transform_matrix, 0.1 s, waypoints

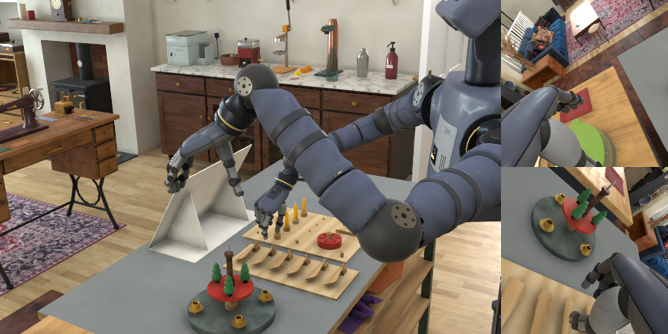R 488 -369 131, 7 -7 -100, 68 73 0, 22, tips 15 21 124, 15 73 126, 6 43 74, -10 40 66, -21 39 59. L 610 225 521, 0 0 -100, -94 34 0, 96, tips 15 12 123, 21 -106 124, 4 -106 125, -13 -107 122, -28 -104 102. Base. Camera 511 1235 930, 2 -94 -35, -100 -1 -3
right matrix: -0.730 0.680 0.072 0.488 0.677 0.733 -0.068 -0.369 -0.099 -0.001 -0.995 0.131; gripper: 0.022; thumb: 0.015 0.021 0.124; index: 0.015 0.073 0.126; middle: 0.006 0.043 0.074; ring: -0.010 0.040 0.066; little: -0.021 0.039 0.059
left matrix: -0.343 -0.939 0.000 0.610 -0.939 0.343 -0.003 0.225 0.003 -0.001 -1.000 0.521; gripper: 0.096; thumb: 0.015 0.012 0.123; index: 0.021 -0.106 0.124; middle: 0.004 -0.106 0.125; ring: -0.013 -0.107 0.122; little: -0.028 -0.104 0.102
base: 0.000 0.000 0.000

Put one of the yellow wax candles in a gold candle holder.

right matrix: -0.464 0.886 -0.016 0.481 0.885 0.464 0.039 -0.451 0.042 0.004 -0.999 0.137; index: 0.015 0.073 0.125; middle: 0.006 0.043 0.073
left matrix: -0.343 -0.939 0.000 0.610 -0.939 0.343 -0.002 0.225 0.002 -0.001 -1.000 0.521
base: 0.000 0.000 0.001
